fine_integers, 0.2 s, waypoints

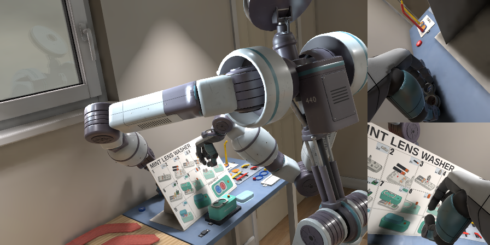R 417 132 197, 4 1 -100, 100 0 4, 2, tips 24 42 133, 27 75 135, 9 54 93. L 691 217 25, 21 3 -98, -28 96 -3, 54, tips 21 -19 154, 34 -93 154, 9 -93 155. Base. Camera -736 866 740, 85 -47 -24, -51 -85 -14
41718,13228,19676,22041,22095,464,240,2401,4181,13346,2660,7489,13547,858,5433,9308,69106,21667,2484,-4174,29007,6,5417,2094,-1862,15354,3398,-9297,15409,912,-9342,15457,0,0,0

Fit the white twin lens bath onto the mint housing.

41721,13208,19704,22042,22097,467,262,2397,4187,13350,2612,7456,13572,857,5436,9323,69104,21667,3184,-4165,29020,13,3917,2134,-2472,15318,3369,-9063,15379,929,-9044,15378,-10,-17,1
